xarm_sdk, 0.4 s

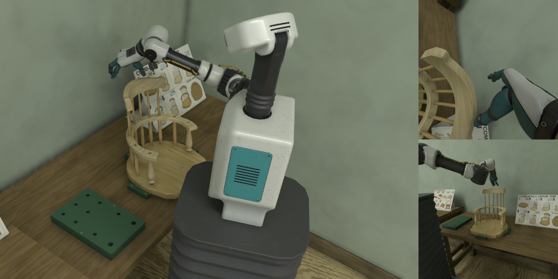R 487 -574 385, 11 -42 -90, 94 33 -4, 96, tips 15 -12 123, 24 105 125, 6 106 125, -10 40 66, -21 39 59. Base. Camera 20 885 1244, 7 -80 -60, -98 -17 12
arm.set_servo_cartesian([487.2, -573.5, 385.1, -177.3, 25.5, 110.6])
arm.set_gripper_position(850)
arm.move_thumb(14.8, -12.4, 122.7)
arm.move_index(23.9, 105.2, 124.5)
arm.move_middle(6.1, 106.4, 125.1)
arm.move_ring(-10.2, 40.3, 65.8)
arm.move_little(-21.2, 38.8, 59.5)
base.move(0.0, 0.0, 0.0)

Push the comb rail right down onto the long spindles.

arm.set_servo_cartesian([482.9, -570.8, 385.0, -178.9, 24.1, 127.6])
arm.move_thumb(14.8, -12.8, 123.4)
arm.move_index(23.9, 106.1, 123.8)
arm.move_middle(6.1, 105.9, 125.7)
arm.move_ring(-10.4, 40.1, 65.0)
arm.move_little(-20.8, 38.6, 59.8)
base.move(-0.1, -0.2, 0.0)
